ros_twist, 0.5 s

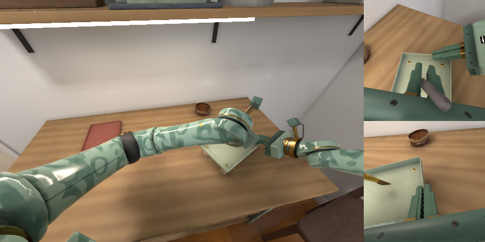R 620 -131 64, 50 73 -47, 82 -57 -1, 2. L 567 -70 140, 71 -30 -64, -56 -78 -26, 11. Base. Head 19 43. Camera 178 27 497, 69 24 -68, 32 -95 0

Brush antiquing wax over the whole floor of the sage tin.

right_twist: {linear: {x: 0.000, y: 0.000, z: 0.000}, angular: {x: 0.00, y: 0.00, z: 0.00}}
right_gripper: {position: 0.000}
left_twist: {linear: {x: 0.081, y: 0.015, z: 0.011}, angular: {x: -0.25, y: 0.43, z: 0.04}}
left_gripper: {position: 0.000}
cmd_vel: {linear: {x: 0.000, y: 0.000}, angular: {z: 0.000}}
head: {pan: 0.00, tilt: 0.00}
